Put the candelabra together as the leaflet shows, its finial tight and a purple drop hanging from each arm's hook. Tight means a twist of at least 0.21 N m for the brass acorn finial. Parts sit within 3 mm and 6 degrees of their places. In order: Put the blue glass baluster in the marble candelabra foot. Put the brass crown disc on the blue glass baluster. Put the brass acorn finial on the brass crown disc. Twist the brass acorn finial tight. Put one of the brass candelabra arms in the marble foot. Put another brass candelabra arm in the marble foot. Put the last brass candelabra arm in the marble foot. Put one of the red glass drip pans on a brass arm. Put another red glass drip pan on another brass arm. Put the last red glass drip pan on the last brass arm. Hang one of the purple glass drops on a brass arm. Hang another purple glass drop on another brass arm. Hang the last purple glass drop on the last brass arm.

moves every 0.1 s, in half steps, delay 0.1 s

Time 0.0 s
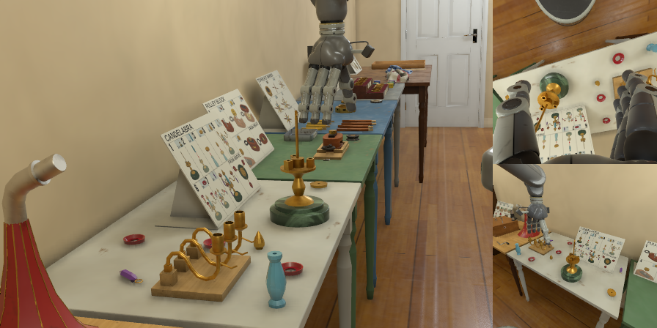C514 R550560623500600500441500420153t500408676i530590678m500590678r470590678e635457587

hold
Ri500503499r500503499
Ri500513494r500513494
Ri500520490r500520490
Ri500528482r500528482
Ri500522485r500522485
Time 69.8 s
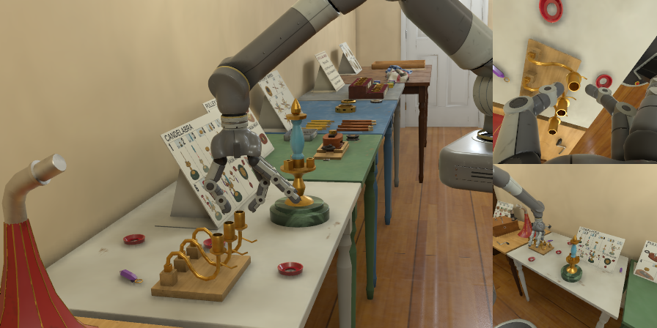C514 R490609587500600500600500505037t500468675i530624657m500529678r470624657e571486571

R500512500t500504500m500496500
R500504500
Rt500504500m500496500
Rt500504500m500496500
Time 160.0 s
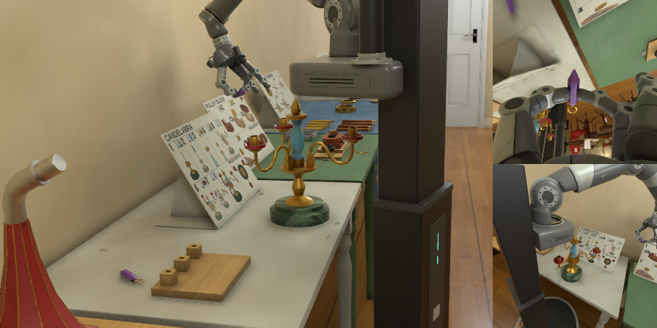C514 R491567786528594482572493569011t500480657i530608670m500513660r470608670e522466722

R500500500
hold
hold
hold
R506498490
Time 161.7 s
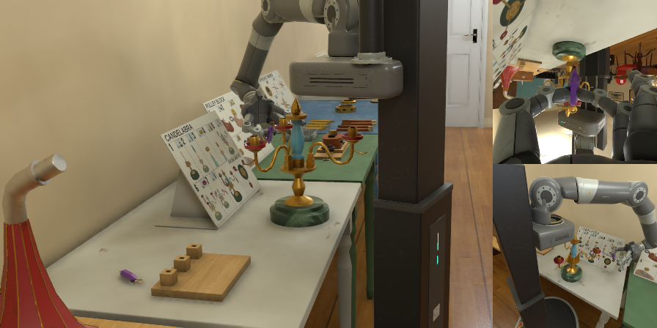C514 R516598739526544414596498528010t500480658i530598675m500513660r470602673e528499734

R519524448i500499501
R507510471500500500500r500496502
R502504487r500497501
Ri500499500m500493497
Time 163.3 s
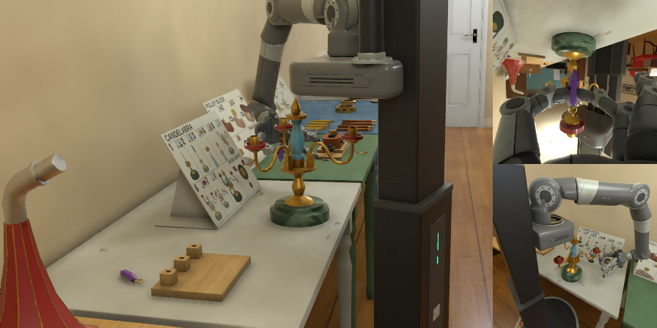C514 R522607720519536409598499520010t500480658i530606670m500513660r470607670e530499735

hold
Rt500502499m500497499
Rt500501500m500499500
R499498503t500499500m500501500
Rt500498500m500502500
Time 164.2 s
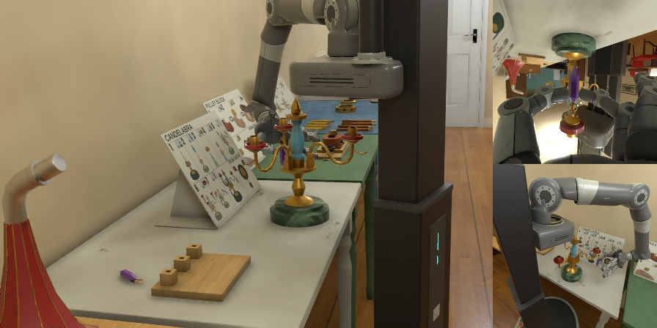C514 R522607721519536409598499520019t500476658i530607670m500518661r470607670e530499735

Ri500514490r500513490
R498496508t500499500i500510492r500510492
R492486530i500506495r500506495
R479468553505500502500i500504497r500504497
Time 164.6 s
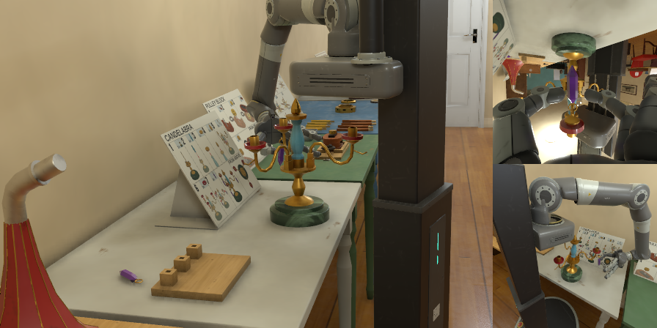C514 R522606722519536409598499520032t500471658i530621660m500526660r470621659e530500735

R457440563519498505500r500502498e493446492
R438420560534494508500i500501499e481400479
R426416551544488509500e470376459
R421420542550484511500e468372447
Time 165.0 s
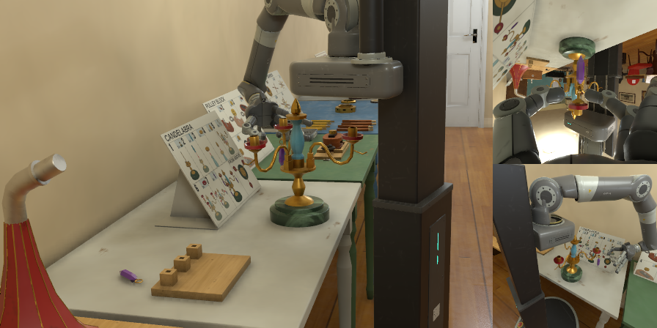C514 R511593736519554418597499523032t500471658i530624657m500526660r470624657e526481730

R413422545554482515500r500501500
R405424547556480519500
R396428547557480520500
R393434547557480523500
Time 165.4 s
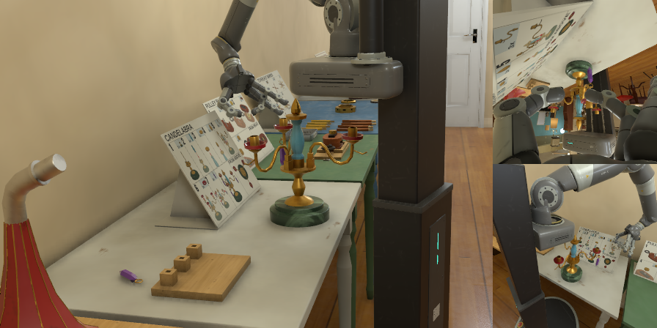C514 R494578746521581445594499534032t500471658i530624657m500526660r470626656e521461719

R391444548556480526500
R390452549555482529500e497440442
R389462551553482532500
R391474550550480532500
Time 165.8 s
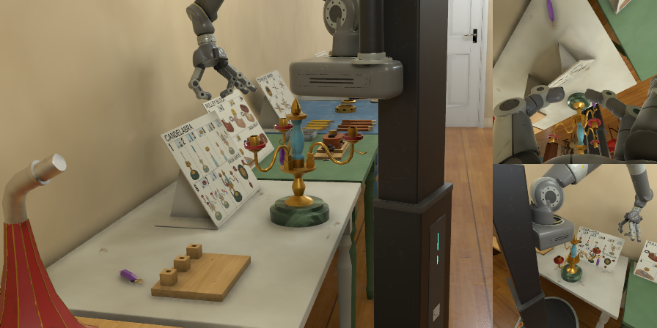C514 R466565759506599491587499549032t500471658i530625657m500526660r470625657e518443702

R404490545539486524500
R421504540523492517500
R452522529511496508500
R482536517
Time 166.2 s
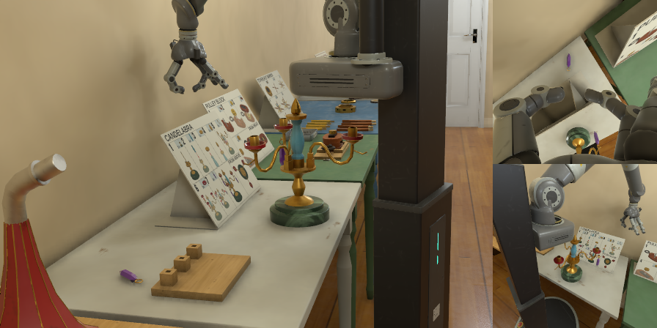C514 R447562768491599514582499557032t500471658i530625657m500526660r470625657e514443699

R497528506
R501510502501500502500
hold
hold
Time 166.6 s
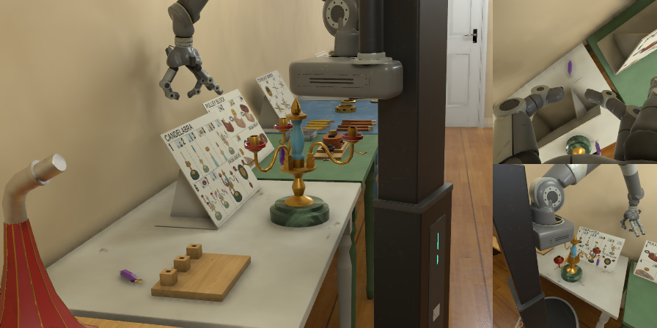C514 R444567770490598516582499557032t500471658i530625657m500526660r470625657e512447701

hold
hold
R500526500
R500552500
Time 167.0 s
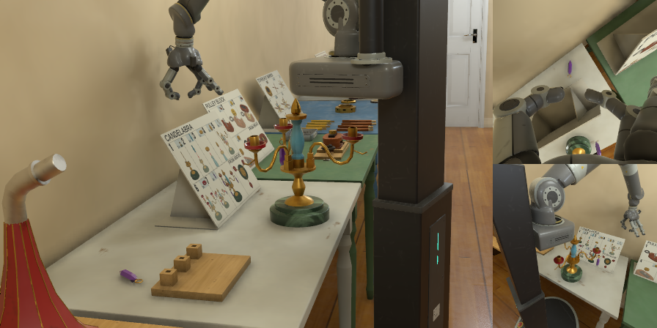C514 R444568770490598516582499557032t500471658i530625657m500526660r470625657e511448701

R496562500
R496560500501500497500
R497560499
R496560497
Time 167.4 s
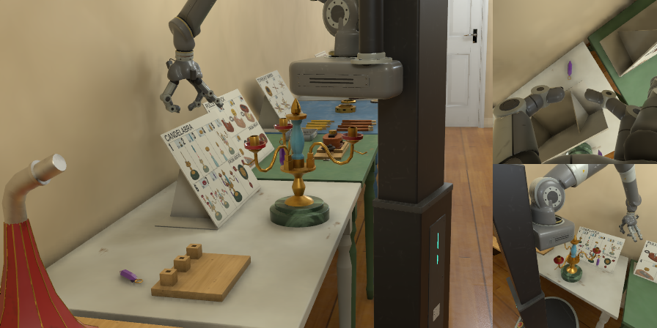C514 R444582770491598515582498557032t500471658i530625657m500526660r470625657e507456704

R496562497500500500500e487538517
R497562499e489540518
R499560498e486540515
R498560497500500500500
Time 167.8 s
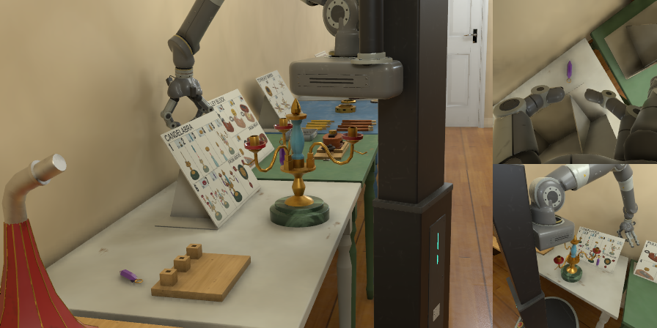C514 R443595770492599515582498557032t500471658i530625657m500526660r470625657e504465708

R498560497
R498562497
R499560498502502499500
R500560496
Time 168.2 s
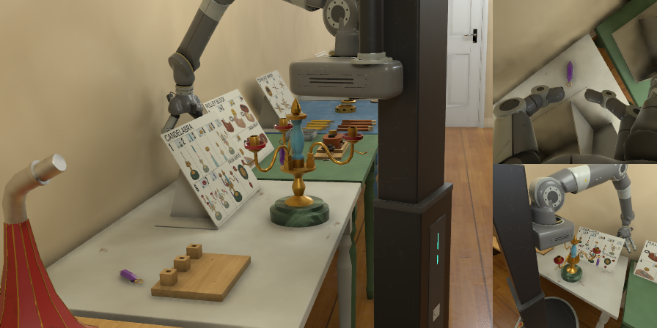C514 R443609769492599515582498557032t500471658i530625657m500526660r470625657e500475709

R497560495
R498560497500500500500
R498560497
R500560496
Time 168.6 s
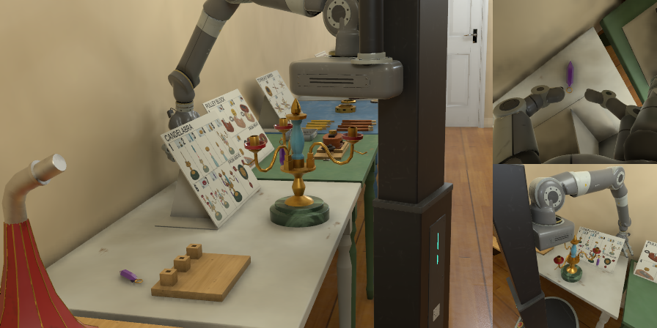C514 R442623768493599515582497557032t500471658i530625657m500526660r470625657e497486710

R497558495500502500500
R498550497
R499530498
hold
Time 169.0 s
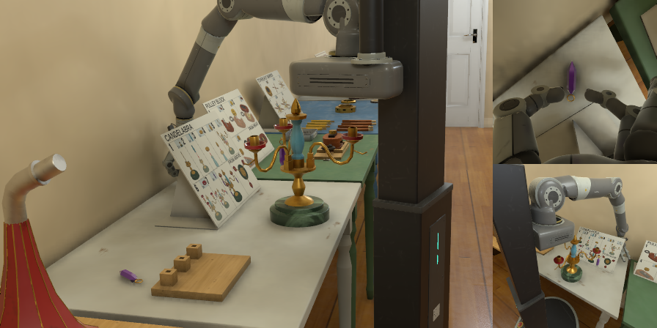C514 R442635767494599514583497556032t500471658i530625657m500526660r470625657e495495710

hold
hold
R499516498
R497530495500498500500
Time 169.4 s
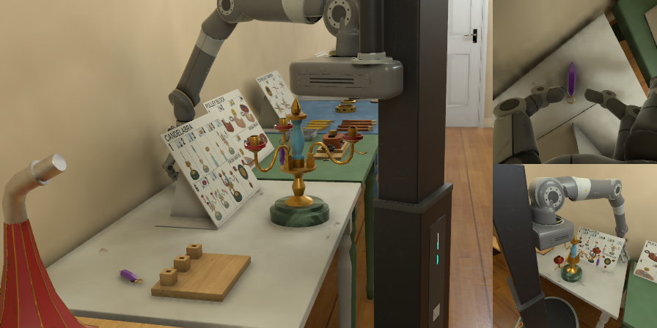C514 R442635767494599515583497556032t500471658i530625657m500526660r470625657e495495710

R497532495
R498524497
R499520498
R499516498t500504500m500496500
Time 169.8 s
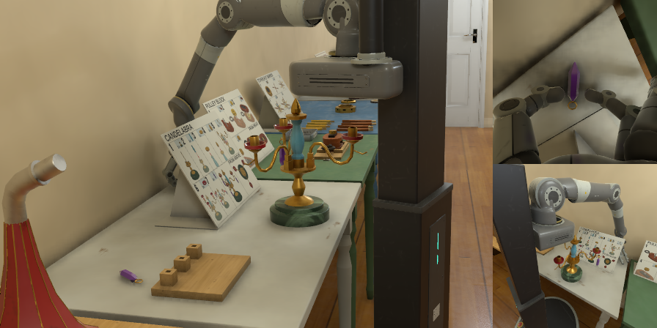C514 R441641766494599515582497557032t500471658i530625657m500526660r470625657e494500710

R500510500t500505500m500495500
hold
R500500500t500504500m500495500
Rm500495500
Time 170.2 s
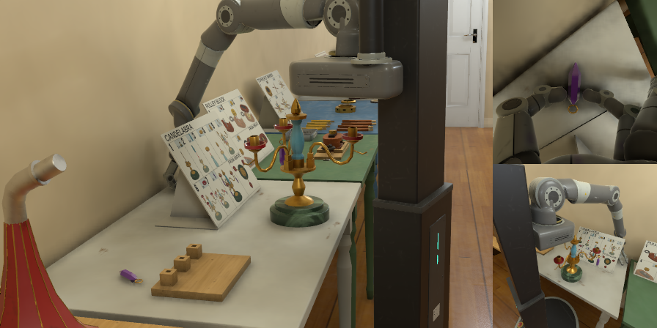C514 R441644766494599515582497557024t500475658i530625657m500522660r470625657e494503710

R500500500498500501500t500503499m500495500
Rt500503500m500495500
Rt500504500m500495500
Rt500499500m500499500
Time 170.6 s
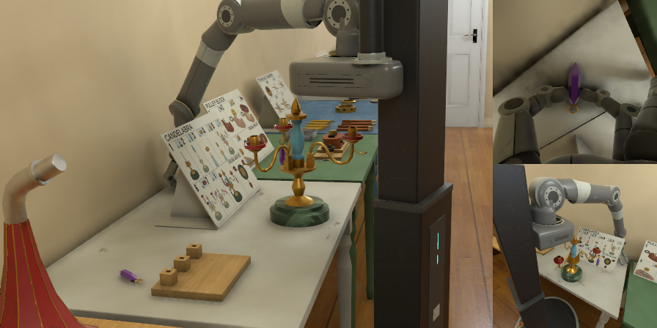C514 R441644766493599514582498557016t500478658i530625657m500517660r470625657e495503711

Rt500501498i500498502m500497498r500499501
Rt500502497i500493506m500494496r500495504
Rt500504497m500493496r500491508
R500498500t500503498i500492506m500495497
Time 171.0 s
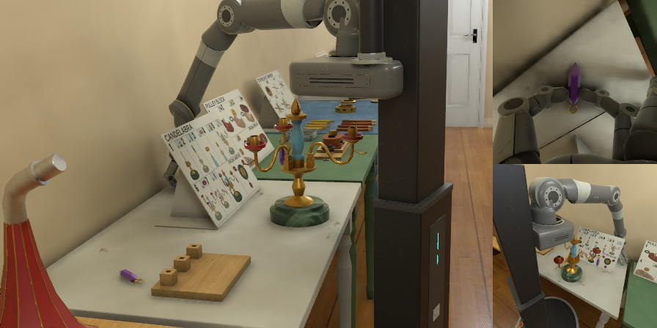C514 R441644766493599514582498557014t500478657i530621660m500516659r470622660e495503711

R500488500t500503499i500492506m500496499r500492506e504488503
R501476502i500492506r500494504e506478506
R503460505t500503500i500492505r500496503e508460502
R504446503t500504499i500493504m500495498r500495504e508450502
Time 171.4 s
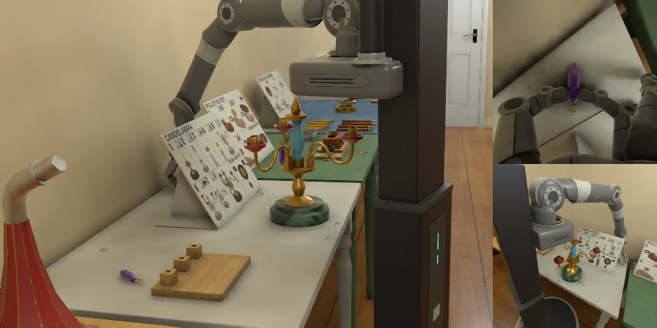C514 R441640767493599514582498557012t500479657i530612667m500514659r470613666e496498711

R504438503i500494504m500494498r500492505
R503438505502500499500t500505498i500492505m500493497r500495503
R504440507i500492505
R503440505500500500500i500494503m500492496r500495503
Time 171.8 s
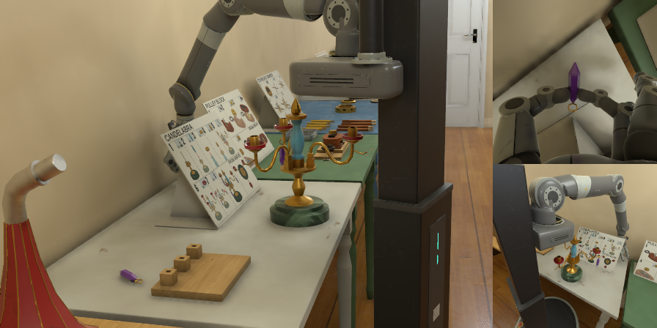C514 R442627768493599515582497557011t500480657i530603672m500514660r470607671e497485710

R502440503t500505498i500496502r500493504
R502440503i500497501
R502440503i500497501r500496502
R502440503500500500500i500497501r500497501
